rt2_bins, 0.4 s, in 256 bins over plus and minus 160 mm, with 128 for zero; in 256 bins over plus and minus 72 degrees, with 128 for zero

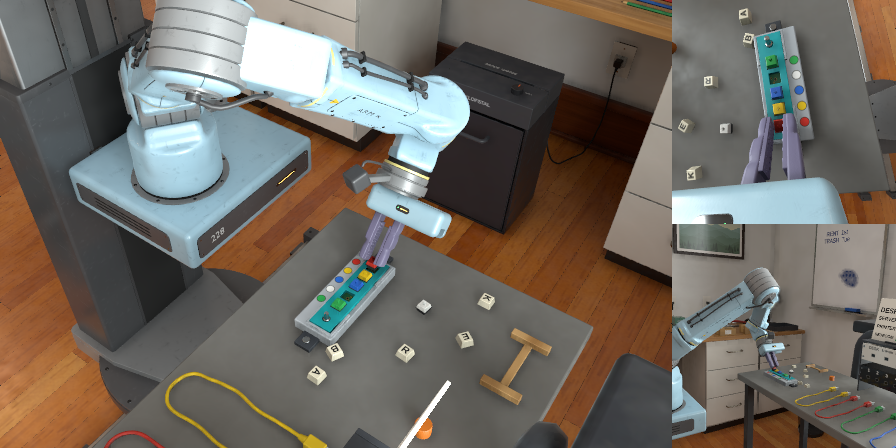R 484 -51 867, 0 -67 -74, -100 0 0, 11. Camera 819 -597 1529, -42 59 -69, 81 58 0

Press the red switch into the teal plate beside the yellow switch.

0 128 128 123 128 128 128 232
